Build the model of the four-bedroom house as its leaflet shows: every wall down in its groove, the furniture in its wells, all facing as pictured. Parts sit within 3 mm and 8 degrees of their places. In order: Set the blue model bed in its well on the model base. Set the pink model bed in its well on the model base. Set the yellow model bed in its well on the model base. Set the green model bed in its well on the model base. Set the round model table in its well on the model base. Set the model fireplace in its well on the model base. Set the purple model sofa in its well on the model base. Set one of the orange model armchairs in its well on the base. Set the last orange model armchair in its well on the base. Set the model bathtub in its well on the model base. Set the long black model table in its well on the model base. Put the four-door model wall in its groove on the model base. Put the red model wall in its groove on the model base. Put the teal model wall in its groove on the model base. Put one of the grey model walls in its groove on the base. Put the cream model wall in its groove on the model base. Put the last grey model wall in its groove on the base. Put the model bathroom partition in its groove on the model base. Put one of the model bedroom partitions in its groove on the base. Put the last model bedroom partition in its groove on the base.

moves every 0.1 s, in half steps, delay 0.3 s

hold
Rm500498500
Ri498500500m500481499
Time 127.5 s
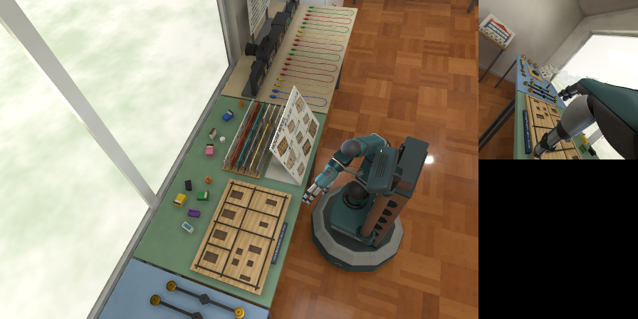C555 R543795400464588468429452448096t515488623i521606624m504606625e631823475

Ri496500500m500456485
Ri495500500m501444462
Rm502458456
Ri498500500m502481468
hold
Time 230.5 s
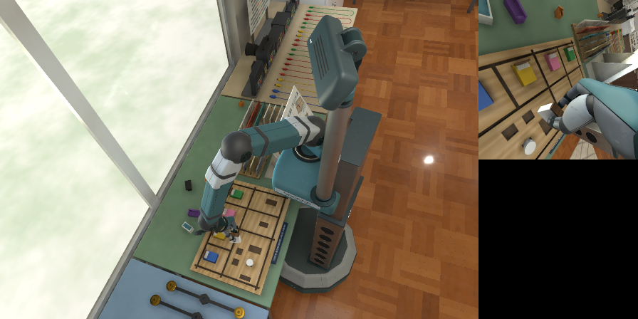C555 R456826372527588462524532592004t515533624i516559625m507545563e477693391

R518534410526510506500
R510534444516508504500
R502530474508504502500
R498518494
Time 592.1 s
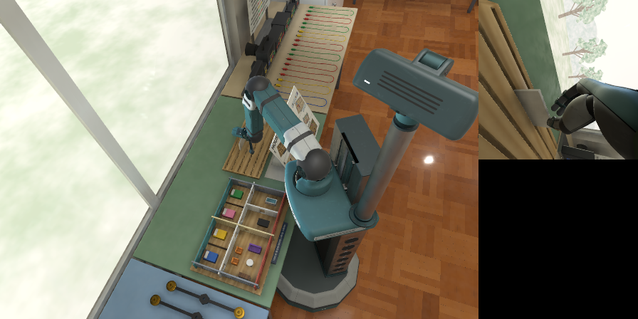C555 R465834523517579559407492537014t515532624i521561625m504561625e494706469

R503510497
hold
R500500500
hold
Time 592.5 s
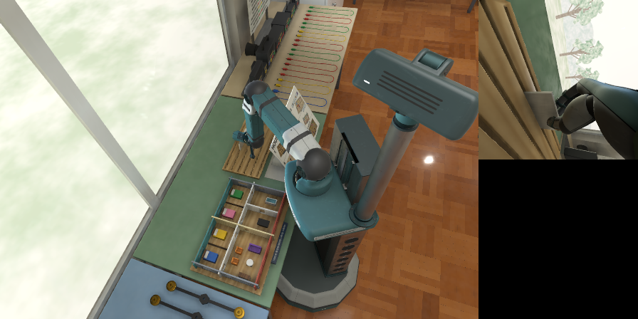C555 R465839522515578561407489536014t515532624i521561625m504561625e492712470

hold
hold
Rt500505500i500495500m500495500
hold
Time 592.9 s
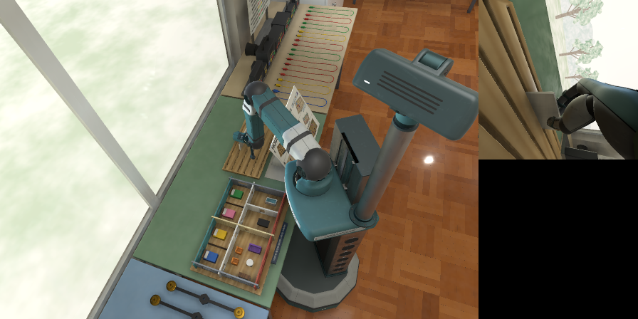C555 R465840522515578561407489536014t515532624i521561625m504561625e492712470

Rt500505500i500494500m500495500
Rt500505500i500494500m500494500
Rt500501500i500494500m500494500
Rt501504499i500496499m500498499
Rt502514495i499492496m500497497
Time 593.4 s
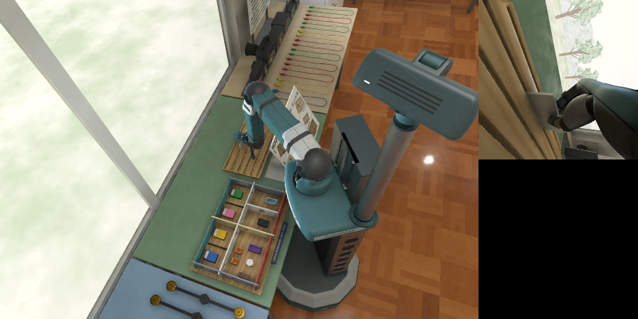C555 R465840522515578561407489536005t515536624i521556626m504557626e492712470

Rt503523490i499487493m500496496
Rt503525489i499486492m500494496
Ri499484493m501492497
Rt502522491
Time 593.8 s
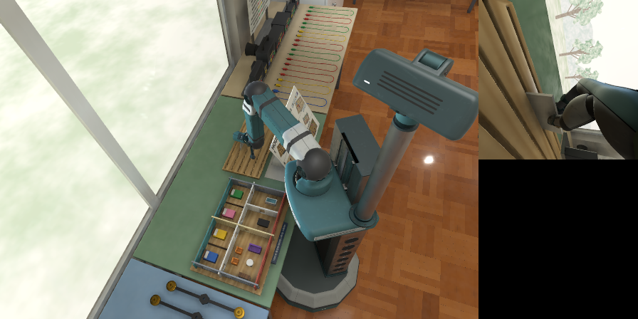C555 R465840522515578561407489536002t515536625i521553626m504554625e492712470

hold
Rm500492496
Rt503522491i497488495
hold
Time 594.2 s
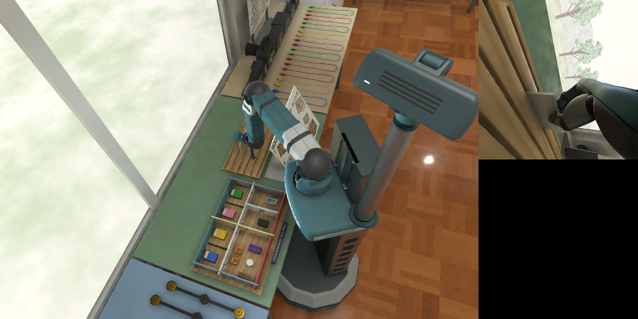C555 R465840522515578561407489536000t515539624i523554626m504555625e492712470

hold
hold
hold
hold
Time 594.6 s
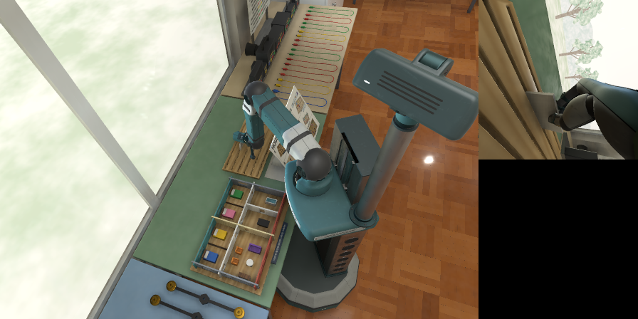C555 R465840521515578561407489536000t515538624i521554626m504554625e492712470

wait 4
R497474497500498500500
R491450489500496500500
R470444464500490497500
R448450440500482497500
R428454421500478497500
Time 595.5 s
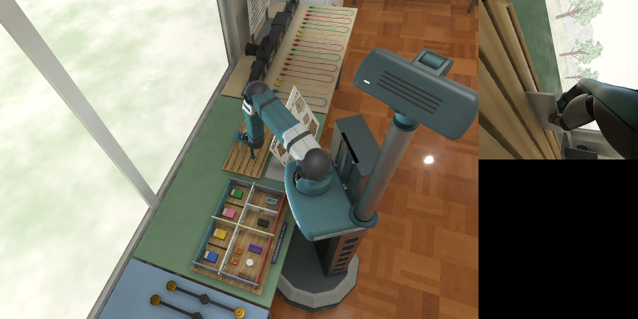C555 R465838521515577561407489536000t515539624i521554626m504554625e492711470

R417456409497474497500
R414456404498472496500
R415456402500470497500
R420458396500470497500
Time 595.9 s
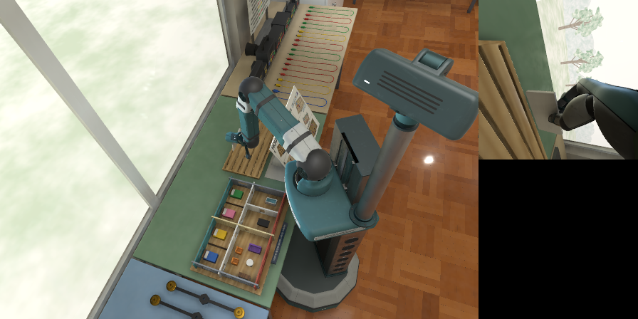C555 R455827510509577563404491525000t516539624i521554626m504554625e487699462

R426460390498470496500
R435460385498470496500
R442462380500470497500
R446462375500470497500
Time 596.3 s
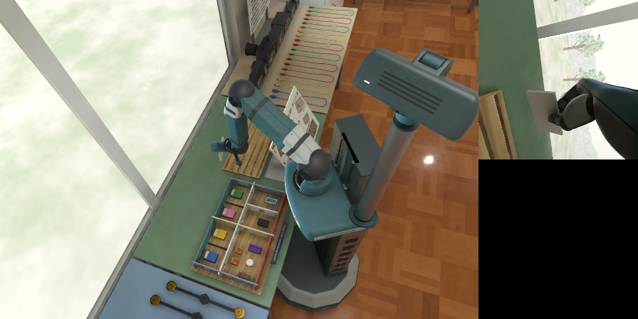C555 R437817490498577563400494504000t516539624i521554626m504554625e480689448

R450464374500470497500
R454464372500470497500
R461468370500468497500
R472472366500468497500
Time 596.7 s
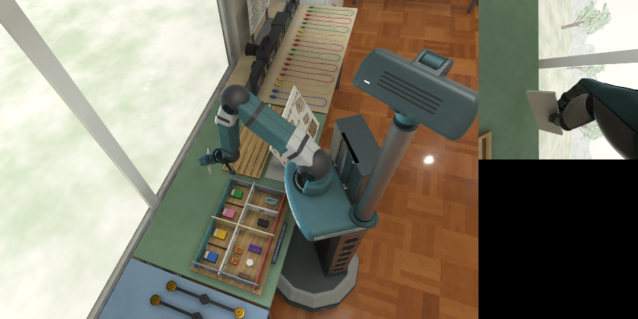C555 R424809465486578561402497482000t516539624i521554626m504554625e476680432

R483474362500468497500
R490476360500468497500
R493478360500468497500
R498482360501466496500
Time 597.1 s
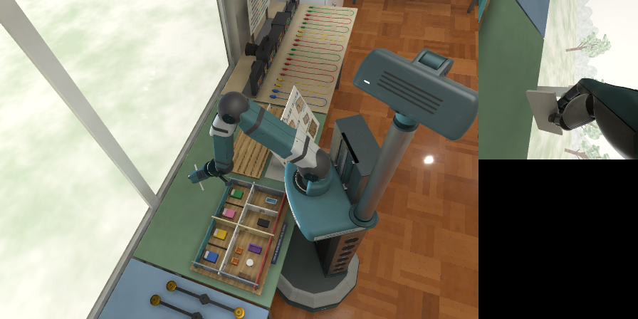C555 R416802439474578557408499460000t516539624i521554626m504554625e475673417

R507484359501466496500
R521490361500466497500
R533494362501466498500
R537498364501464498500
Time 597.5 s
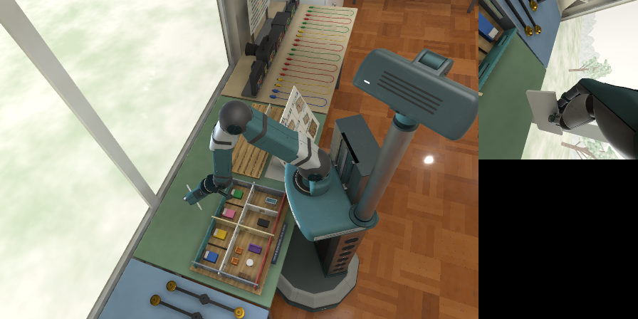C555 R414797410463578550420502440000t516539624i521554626m504554625e478668402

R541500365503464497500
R550502367501464496500
R559506372500464497500
R571512376501464498500
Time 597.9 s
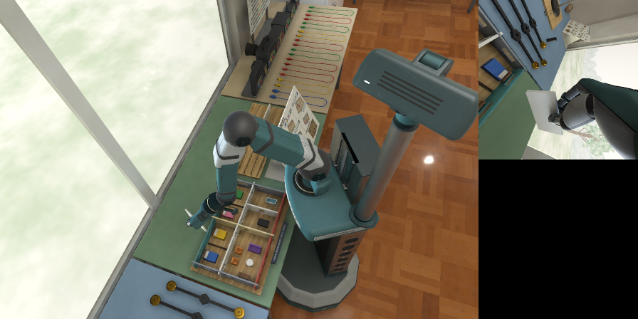C555 R419796382453578541438504422000t516539624i521554626m504554625e482666389

R578516383501464498500
R586520386503464497500
R590522390503462497500
R598524397501462498500
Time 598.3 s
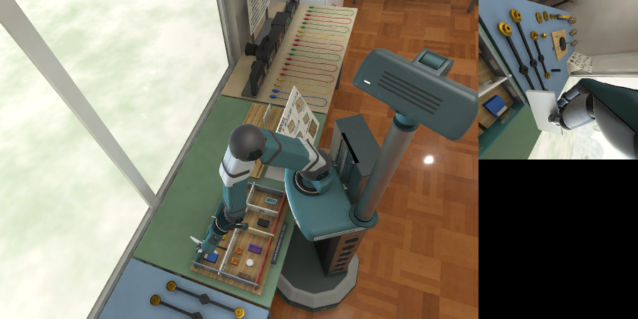C555 R431797355445578530460507408000t516539624i521554626m504554625e486665376

R604526405501462498500
R609528414501462498500
R611530424501464498500
R602528435501468498500
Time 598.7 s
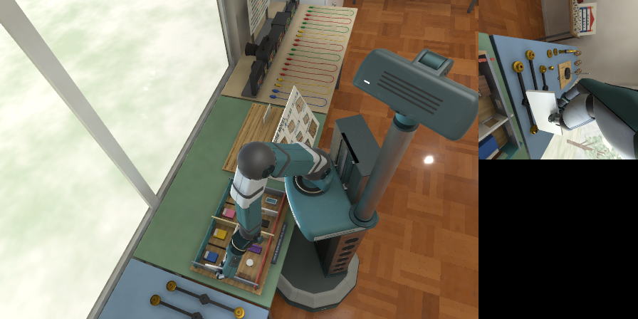C555 R448801333440578516486509401000t516539624i521554626m504554625e492668363

R588524443501472498500
R565518458501478498500
R546512471501486498500
R526506485
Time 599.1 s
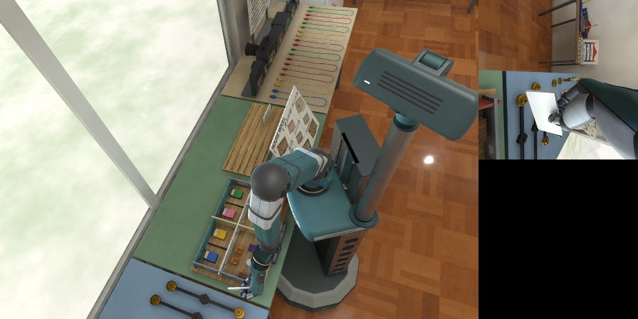C555 R470807317438578502512511401000t516539624i521555626m504554625e500672349

R512502495500498500500
R504500498500498500500
hold
hold
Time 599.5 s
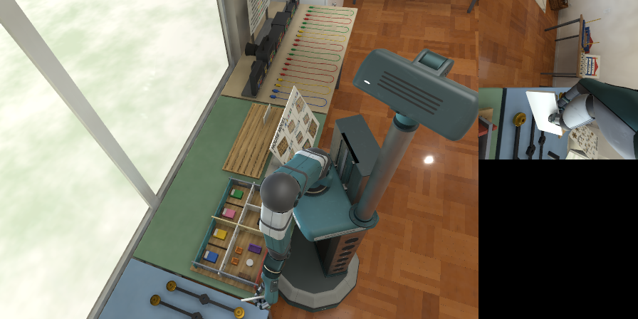C555 R479810310439579496522512403000t516539624i521555626m504554625e504674344

R500486500
R500474500
R502478501
hold
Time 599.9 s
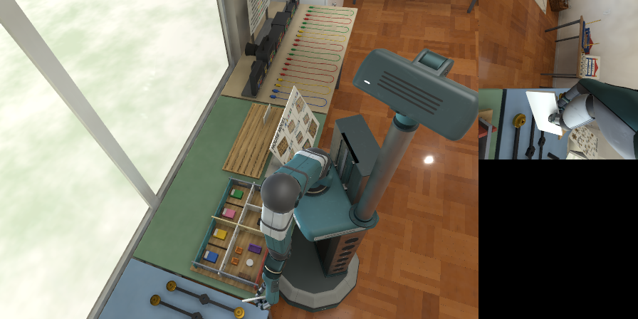C555 R480809310439579495523512403000t516539624i521555626m504554625e505674344

hold
hold
hold
hold
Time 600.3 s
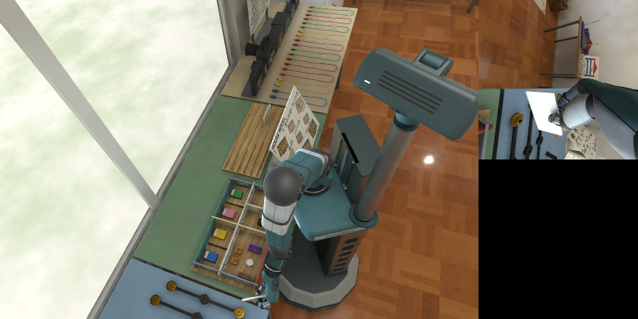C555 R480806310439579495523512403000t516539624i521555626m504554625e506671347

B498500503
B490500514
B478499530
R506498500 B467498551
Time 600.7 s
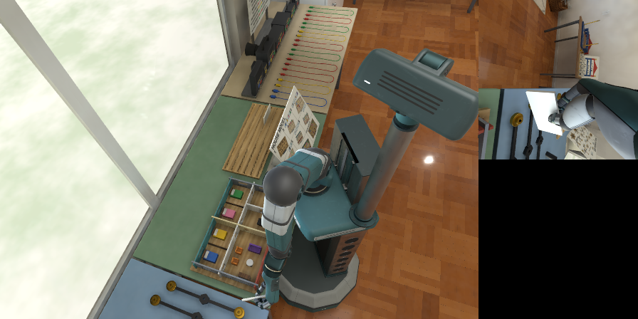C555 R480806310439579495523512403000t516539624i521555626m504554625e506671346

B458497567
B451496576
B447495581
R503498503 B445494582
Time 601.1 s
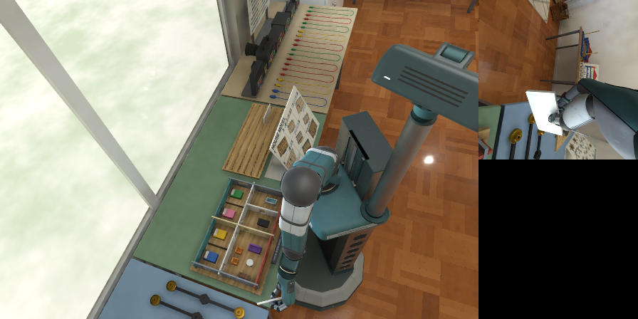C555 R498806306439579490531512406000t516539624i521555626m504554625e518671345

B445494580
B449494572
B454495562
B462496549
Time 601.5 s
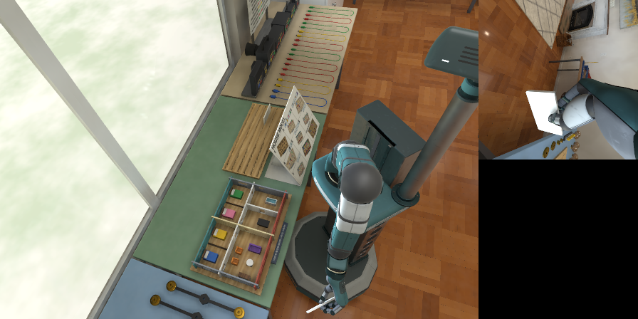C555 R542806303443579477551512415000t516539624i521555626m504554625e552671345

B473497534
R497500499 B485497518
R495502498 B493498501
R495502498 B491498486
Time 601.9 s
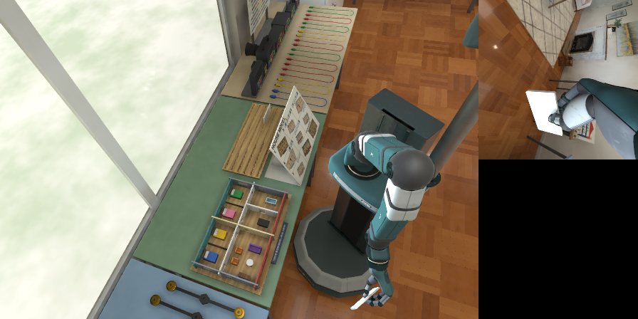C555 R577806308448579467565512425000t516539624i521555626m504554625e581671351

B482498472
R503498503 B471499456
R502496506 B462500440
B455501429
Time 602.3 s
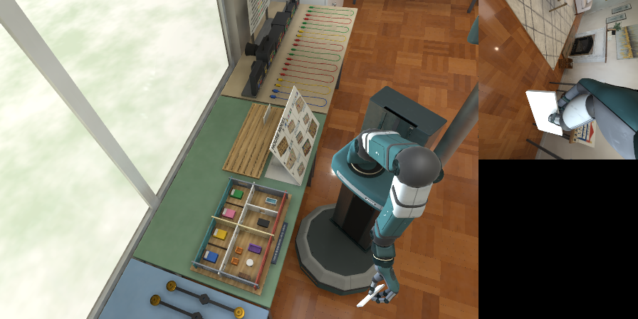C555 R580806310448579468565512425000t516539624i521555626m504554625e587671354

R498500501 B450502421
B448503417
R500500500 B448503417
B451503422
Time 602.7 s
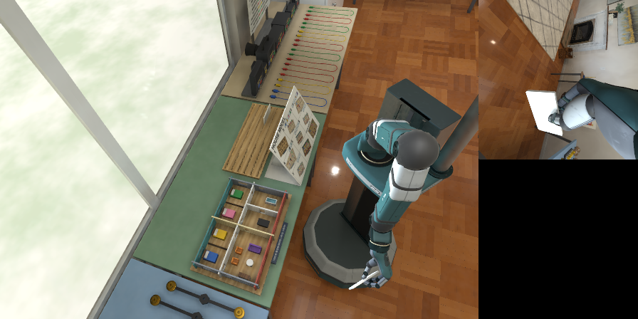C555 R576806324443579476552512416000t516539624i521555626m504554625e590671365

B456503429
B462502439
B471502453
R499500499 B481501467
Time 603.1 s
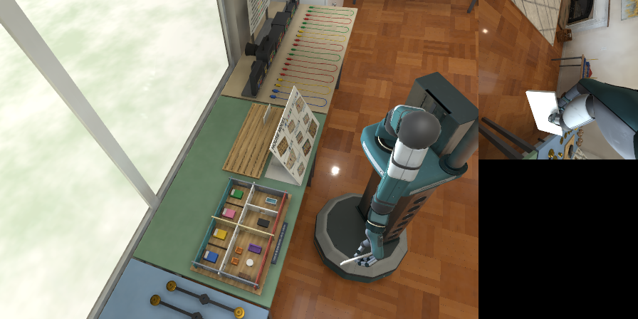C555 R574806343439579489533512406000t516539624i521555626m504554625e596671380

R498500499 B492501484
B503501491
R498500499 B513501486
B523500475
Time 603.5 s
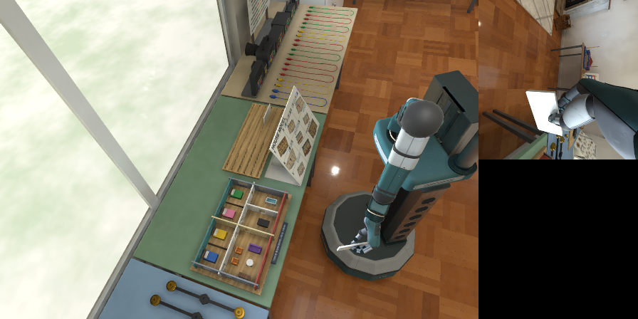C555 R573806354438579496522512403000t516539624i521555626m504554625e600671389

B532500464
B540500454
B547499444
R499500502 B553498433
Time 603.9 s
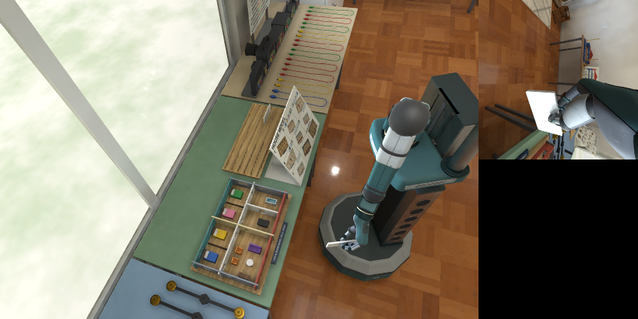C555 R561806358438579500515512402000t516539624i521555626m504554625e592671391

B558497427
R498500504 B562497422
B564496421
R499500502 B564496419
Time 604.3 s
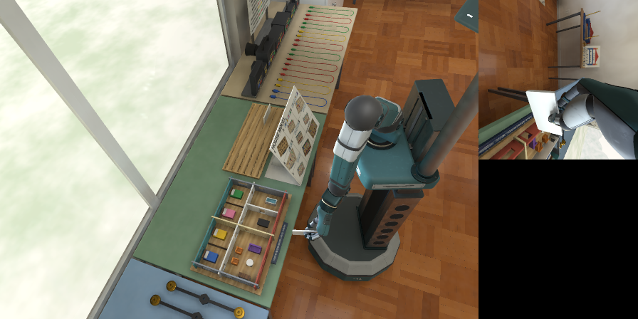C555 R526806372439579511498512401000t516539624i521555626m504554625e565671399

B563496421
B559496426
B556496430
B551497437
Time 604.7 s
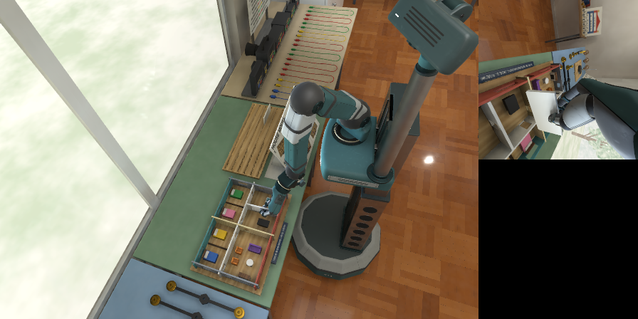C555 R485806401444579525475512404000t516539624i521555626m504554625e530671418

B544498447
B537498455
B528499464
R502498500 B519499477
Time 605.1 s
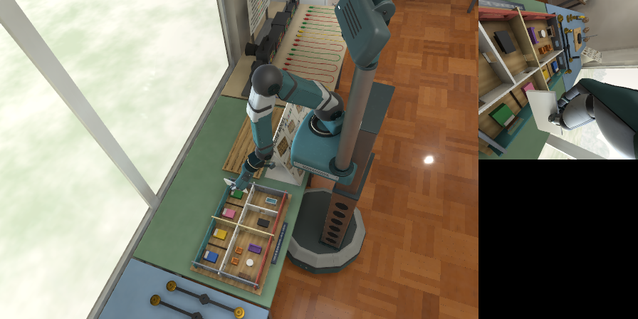C555 R457806433450579536456512411000t516539624i521555626m504554625e503671441

R504498498 B510500489
R504498496
hold
hold
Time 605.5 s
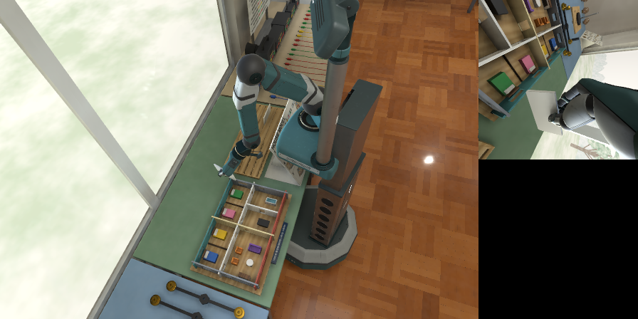C555 R446806449453579540448512415000t516539624i521555626m504554625e491671455

hold
hold
hold
R508510477500492500500
